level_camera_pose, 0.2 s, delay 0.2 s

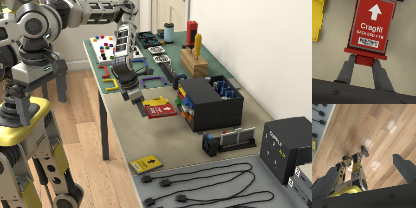R -251 518 866, 0 100 0, -51 0 -86, 110. L -44 852 1411, 33 94 8, 26 0 -97, 34. Base. Camera 931, 0 50 86, 100 -1 0
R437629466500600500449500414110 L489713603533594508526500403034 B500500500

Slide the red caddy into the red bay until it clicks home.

L492711620533594509526500404023
